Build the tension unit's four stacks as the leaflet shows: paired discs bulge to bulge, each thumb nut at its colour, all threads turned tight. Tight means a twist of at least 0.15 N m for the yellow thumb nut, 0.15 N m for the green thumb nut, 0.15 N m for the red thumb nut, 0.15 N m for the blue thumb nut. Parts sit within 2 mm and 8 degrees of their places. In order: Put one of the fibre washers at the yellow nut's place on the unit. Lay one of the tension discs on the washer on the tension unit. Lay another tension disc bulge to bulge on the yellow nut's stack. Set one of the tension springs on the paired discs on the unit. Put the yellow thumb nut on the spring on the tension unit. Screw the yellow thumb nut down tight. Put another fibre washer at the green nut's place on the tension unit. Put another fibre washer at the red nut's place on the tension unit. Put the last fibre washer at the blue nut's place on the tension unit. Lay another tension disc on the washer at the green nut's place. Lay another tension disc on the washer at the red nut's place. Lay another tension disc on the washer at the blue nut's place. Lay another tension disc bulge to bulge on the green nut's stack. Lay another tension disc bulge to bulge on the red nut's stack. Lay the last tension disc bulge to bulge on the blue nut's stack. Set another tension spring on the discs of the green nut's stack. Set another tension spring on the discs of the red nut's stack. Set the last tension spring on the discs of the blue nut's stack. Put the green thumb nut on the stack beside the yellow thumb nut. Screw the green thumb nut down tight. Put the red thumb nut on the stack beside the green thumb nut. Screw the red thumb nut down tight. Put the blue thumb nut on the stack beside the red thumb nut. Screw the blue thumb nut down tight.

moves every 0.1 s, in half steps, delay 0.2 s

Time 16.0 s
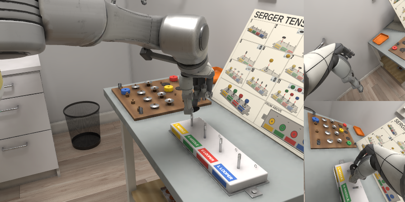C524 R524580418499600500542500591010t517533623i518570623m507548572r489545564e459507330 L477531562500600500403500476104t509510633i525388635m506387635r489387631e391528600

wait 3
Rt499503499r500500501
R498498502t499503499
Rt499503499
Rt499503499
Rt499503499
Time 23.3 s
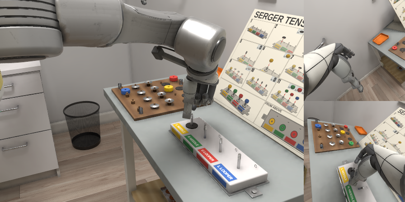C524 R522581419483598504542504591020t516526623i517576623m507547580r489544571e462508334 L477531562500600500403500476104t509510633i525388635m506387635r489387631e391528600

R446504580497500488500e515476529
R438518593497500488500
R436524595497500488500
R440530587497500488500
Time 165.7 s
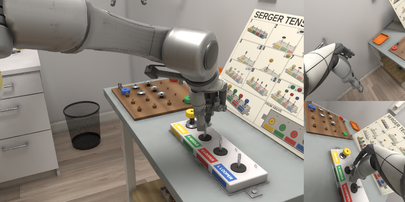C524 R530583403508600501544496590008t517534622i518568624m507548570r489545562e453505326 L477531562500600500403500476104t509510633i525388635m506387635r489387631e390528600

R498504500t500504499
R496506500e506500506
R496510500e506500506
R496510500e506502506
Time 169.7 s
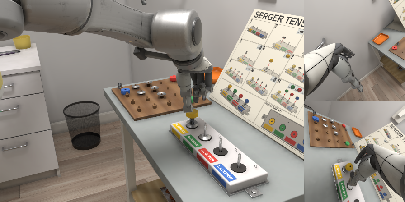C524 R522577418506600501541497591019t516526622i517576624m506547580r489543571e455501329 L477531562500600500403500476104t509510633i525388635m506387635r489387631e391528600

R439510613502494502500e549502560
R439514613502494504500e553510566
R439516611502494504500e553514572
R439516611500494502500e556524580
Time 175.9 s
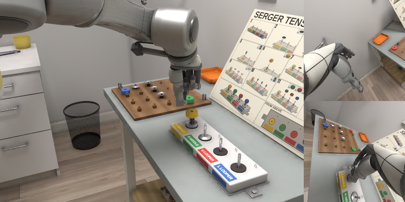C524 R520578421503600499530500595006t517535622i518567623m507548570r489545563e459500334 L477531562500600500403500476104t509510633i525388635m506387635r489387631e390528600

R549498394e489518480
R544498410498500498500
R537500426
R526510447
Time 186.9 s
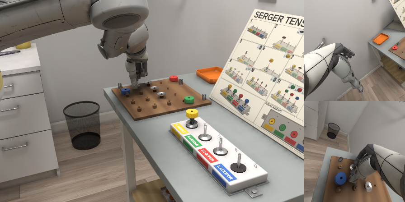C524 R484593495500600500506500600007t517534622i519568623m507547578r490543569e485509387 L477532563500600500403500476104t509510633i525388635m506387635r489387631e391528600

R498476498m500500497r500500497
R500470494
R507468480m500500497r500501498
R516468459500500498500e485460473
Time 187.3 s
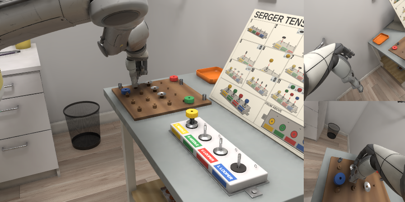C524 R484591495500600500507500600007t517534622i518568623m507547574r490543565e484507387 L477532563500600500403500476104t509510633i525388635m506387635r489387631e391528600

R529472435e482462451
R538478414m500501498r500501498e479470433
R545484396e474478419
R551484386500498498500e468482413
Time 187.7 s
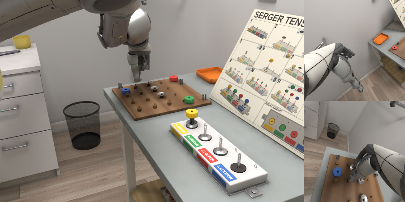C524 R488585488501600500506500600007t517534622i518568623m507547571r489544563e482500381 L477531563500600500403500476104t509510633i525388635m506387635r489387631e391528600

R553482382e466492409
R553482382498500498500e466506409
R553484382e466518409
R555484379498500498500e464522416
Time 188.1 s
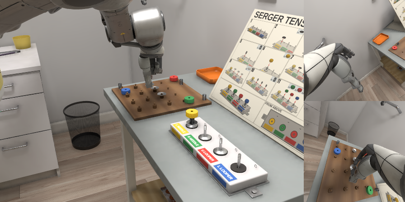C524 R498582465502600501506499600008t517534622i518568623m507548569r489545562e475496362 L477532562500600500403500476104t509510633i525388635m506387635r489387631e390528600

R557484377e465524423
R557486379e465526431
R557490379e469526443
R555496379498498498500e472526451
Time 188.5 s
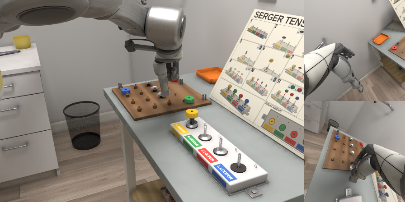C524 R509579441503600501506499600008t517534622i518568623m507548569r489545562e467500344 L477531562500600500403500476104t509510633i525388635m506387635r489387631e390528600

R555498379e474522459
R555498379498500498500e479518469
R557498379
R555498381498500498500
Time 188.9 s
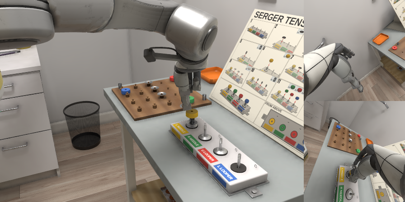C524 R521578417504600501505499600008t517534622i518568623m507548569r489545562e460505332 L477531562500600500403500476104t509510633i525388635m506387635r489387631e390528600

R553500384
R549500392e504516498
R544500406498500498500e510510506
R537500422
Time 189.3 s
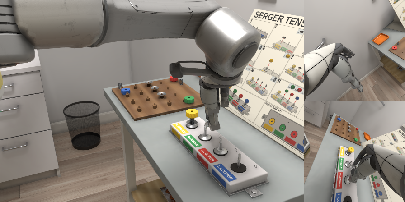C524 R532578392505600501505499600008t517534622i518568623m507548569r489545562e456509327 L477531562500600500403500476104t509510633i525388635m506387635r489387631e390528600

R526510445
R514518465
R507520484
R502516494
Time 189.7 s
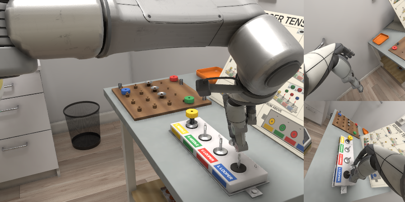C524 R540579376506600500505499600008t517534622i518568623m507548569r489545562e457512327 L477531562500600500403500476104t509510633i525388635m506387635r489387631e390528600

R498510500
R496504502
hold
hold
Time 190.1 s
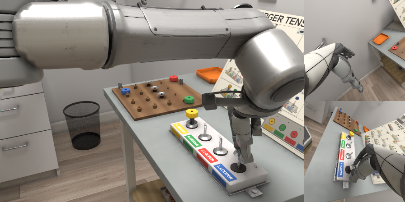C524 R541582373506600500505500600008t517534622i518568623m507548569r489545562e458514327 L477531562500600500403500476104t509510633i525388635m506387635r489387631e390528600

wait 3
R498496502
hold
R498498502
hold
hold
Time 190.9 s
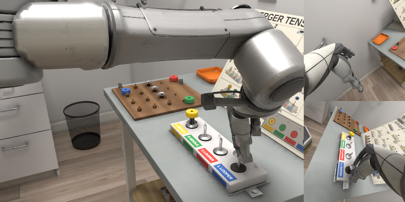C524 R541583374506600500505500600008t517534622i518568623m507548569r489545562e458514327 L477531562500600500403500476104t509510633i525388635m506387635r489387631e390528600

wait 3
R498500502
R498502502
R498504502
R498506502
R496506500
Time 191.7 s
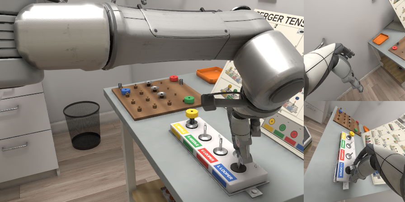C524 R541583374506600500505500600008t517534622i518568623m507548569r489545562e459514327 L477531562500600500403500476104t509510633i525388635m506387635r489387631e390528600

R496506500
R496508500
R496510500
R496510500
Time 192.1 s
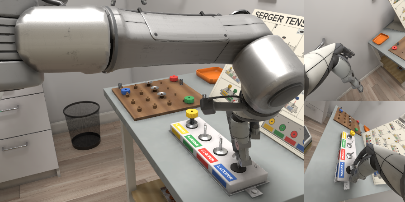C524 R541585374506600500505500600008t517534622i518568623m507548569r489545562e459514327 L477531562500600500403500476104t509510633i525388635m506387635r489387631e390528600

R496510500
R498508500
R498506500
R498506500
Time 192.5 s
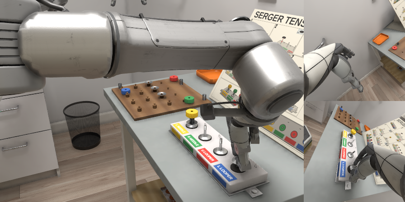C524 R541587374506600500505500600008t517534622i518568623m507548569r489545562e459515327 L477531562500600500403500476104t509510633i525388635m506387635r489387631e390528600

R498506500
R498510500
R498512500
hold
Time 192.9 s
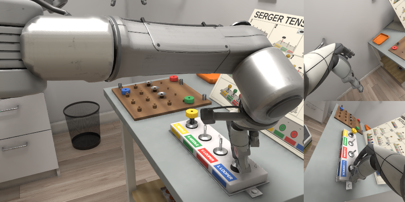C524 R541589374506600500505500600008t517534622i518568623m507548569r489545562e459516328 L477531562500600500403500476104t509510633i525388635m506387635r489387631e390528600

hold
hold
Rt500504499i500496499m500500501r500501501
Rt500499500i500501500m500499505r500500504
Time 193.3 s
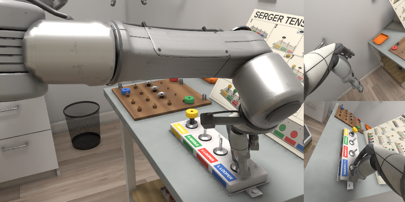C524 R541591374506600500505500600008t517534622i518568623m507548569r489545562e460517328 L477531562500600500403500476104t509510633i525388635m506387635r489387631e390528600

Rt499494500i499506500m500500506r500499506
Rt499492500i499508500m500500507r500499506
Rt499493500m500500506r500499506
Rm500499505
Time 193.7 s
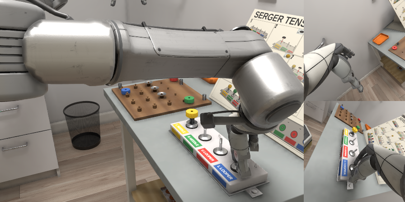C524 R541591374506600500505500600013t516531622i518571623m507548574r490544567e459517328 L477531562500600500403500476104t509510633i525388635m506387635r489387631e390528600

Rt500499500
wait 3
R498490502m500501501
R498474500
R498456500e498482504
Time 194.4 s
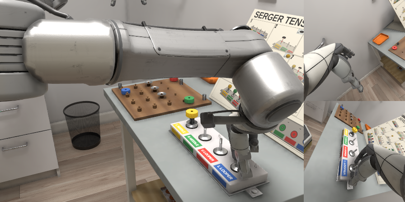C524 R541590374506600500505500600019t516526622i517576623m507547580r490544571e460517328 L477531562500600500403500476104t509510633i525388635m506387635r489387631e390528600

R496444500e498478504
R493444512e496476504
R487452533500504500500
R479468559500508500500
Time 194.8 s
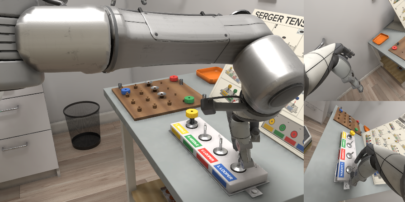C524 R541583374506600500505500600020t516526622i517576623m507547581r490544571e458514327 L477531562500600500403500476104t509510633i525388635m506387635r489387631e390528600

R468484586502512502500
R459494606502512502500e502480510
R453500618502512502500e509478518
R451500624500514502500e515476525
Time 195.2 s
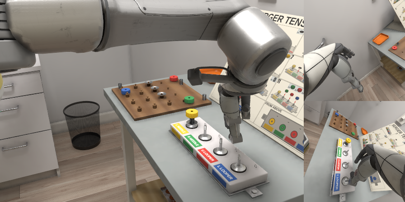C524 R538577382506600499509500600020t516526622i517576623m507547581r490544571e457509327 L477531562500600500403500476104t509510633i525388635m506387635r489387631e390528600

R451502624502514502500e521480531
R453500624502514502500e526476539
R453502622502514502500e532476549
R453504622502514502500e535472559
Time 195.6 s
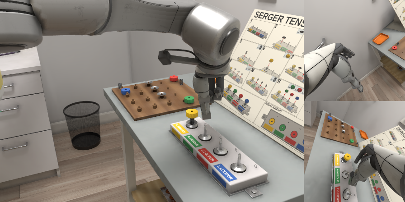C524 R530577407504600499518500598020t516526622i517576623m507547581r490544571e459504331 L477531562500600500403500476104t509510633i525388635m506387635r489387631e391528600

R453508622502514500500
R451514622502514500500
R453520622502514502500
R455524616502514502500
